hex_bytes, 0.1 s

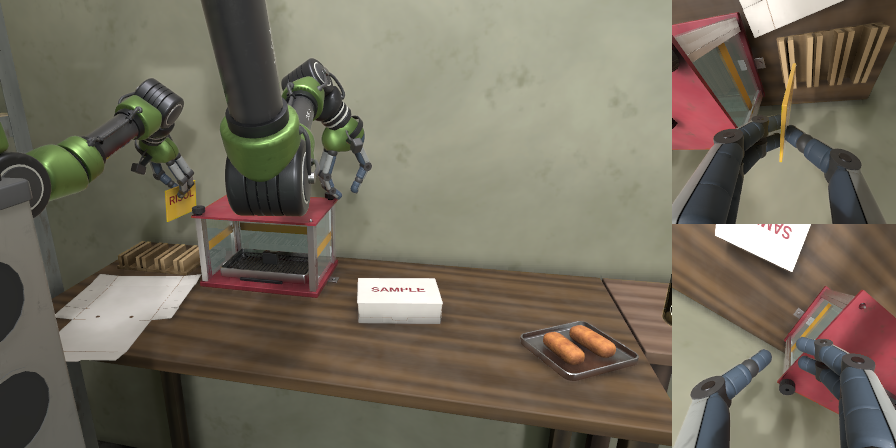R 14 273 1020, 2 99 12, -91 7 -42, 27, tips 0 -22 145, 12 22 147, -12 22 146. L -366 291 1109, 21 90 38, -89 2 45, 0, tips 0 7 144, 12 -6 146, -12 -7 146. Base. Camera 488, -1 33 94, 100 2 0

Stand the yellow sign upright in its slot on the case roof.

9218067C285179E873C508008008008008008008008008007A17D776087A7FC8C9FFF800800800800800800800800800800800800
